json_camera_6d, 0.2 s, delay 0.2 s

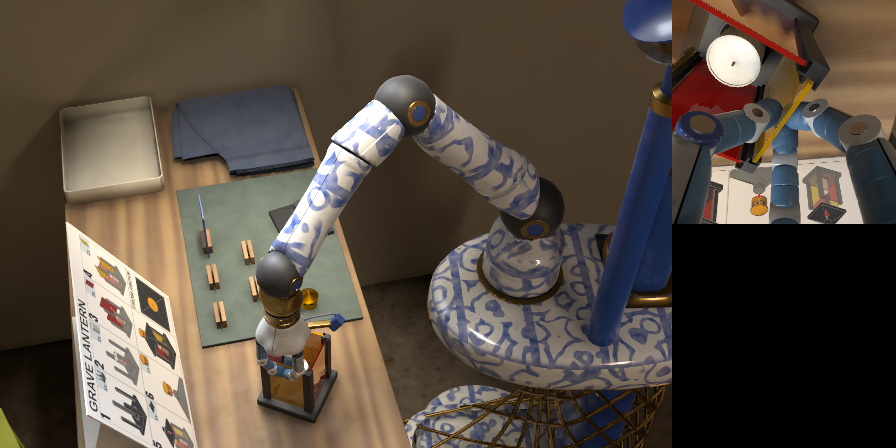R -87 252 1737, 0 69 72, -37 67 -64, 0, tips 0 -10 147, 5 4 146, -6 4 146. Base. Camera 2384, -1 -69 -73
{"arm": {"position": [-0.087, 0.252, 1.737], "rotation": [0.929, 0.267, -0.257, -0.370, 0.673, -0.641], "gripper": 0.000, "thumb": [0.000, -0.010, 0.147], "index": [0.005, 0.004, 0.146], "middle": [-0.006, 0.004, 0.146]}, "base": [0.000, 0.000, 0.000]}

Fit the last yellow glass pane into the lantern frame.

{"arm": {"position": [-0.087, 0.254, 1.738], "rotation": [0.929, 0.268, -0.257, -0.371, 0.670, -0.643], "gripper": 0.009, "thumb": [0.000, -0.020, 0.146], "index": [0.016, 0.009, 0.146], "middle": [-0.016, 0.009, 0.146]}, "base": [0.000, 0.000, 0.000]}
